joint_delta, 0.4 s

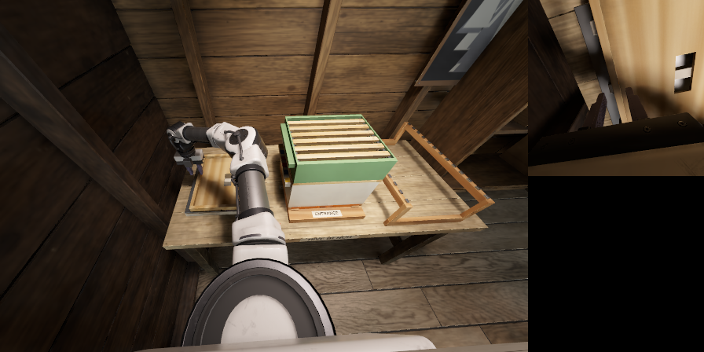R joints 2 94 -112 60 -75 73 55, 827 286 114, 0 0 -100, 0 -100 0, 35. Torso joints 684. Base. Camera 248 -4 733, 65 -4 -76, -5 -100 0

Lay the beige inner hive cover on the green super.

R500476485507484473511500 B500500500
